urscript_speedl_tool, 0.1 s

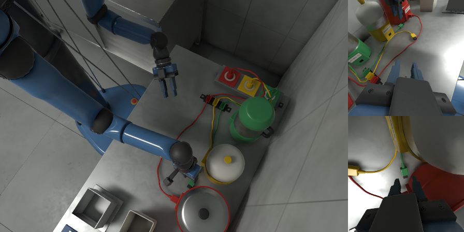R 28 1084 125, 16 96 -23, 81 -26 -53, 33. L -54 1053 471, 18 57 -80, -93 37 5, 32. Base. Camera 1174, -3 94 33, 100 4 0

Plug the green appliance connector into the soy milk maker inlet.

speedl(in_tool([0.012, -0.016, 0.072, 0.00, 0.00, 0.00]), a=5) # right
rq_move(167) # right
speedl(in_tool([-0.059, 0.032, 0.046, 0.00, 0.00, 0.00]), a=5) # left
rq_move(170) # left
set_base([0.000, 0.000, 0.00])
